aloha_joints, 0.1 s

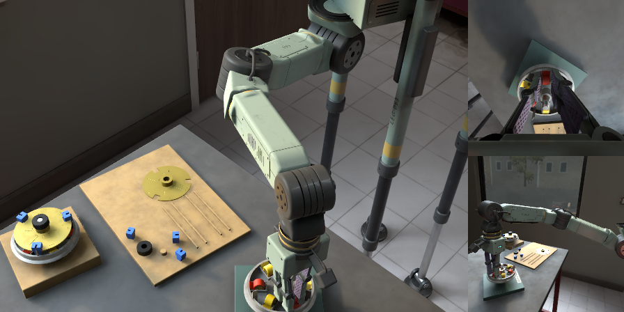R joints -25 107 -91 61 -75 97 -12, 579 529 907, 1 0 -100, 99 15 1, 19. Torso joints 575. Base. Camera 889 1048 1780, -27 -68 -68, -93 37 0
[-0.433, 1.868, -1.588, 1.067, -1.307, 1.699, -0.203, 0.16, 0.575, 0.000, 0.000, 0.000]

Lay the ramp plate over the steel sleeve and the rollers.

[-0.432, 1.868, -1.586, 1.066, -1.305, 1.700, -0.204, 0.23, 0.575, 0.000, 0.000, 0.000]
